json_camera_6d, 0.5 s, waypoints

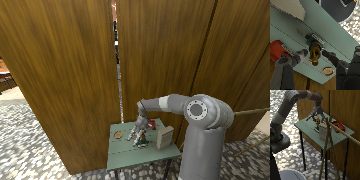R 63 365 761, 1 91 42, -71 30 -64, 46, tips 0 -36 176, 30 124 157, 0 34 178, -30 125 157. Base. Camera 776, 0 -91 -42
{"arm": {"position": [0.063, 0.365, 0.761], "rotation": [0.704, 0.293, -0.646, -0.710, 0.301, -0.637], "gripper": 0.046, "thumb": [0.000, -0.036, 0.176], "index": [0.030, 0.124, 0.157], "middle": [0.000, 0.034, 0.178], "ring": [-0.030, 0.125, 0.157]}, "base": [0.000, 0.000, 0.000]}

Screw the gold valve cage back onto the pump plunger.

{"arm": {"position": [0.063, 0.368, 0.762], "rotation": [0.998, -0.029, 0.048, 0.056, 0.416, -0.908], "gripper": 0.046, "thumb": [0.000, -0.037, 0.176], "index": [0.030, 0.125, 0.157], "middle": [0.000, 0.034, 0.178], "ring": [-0.030, 0.125, 0.157]}, "base": [0.000, 0.000, 0.000]}
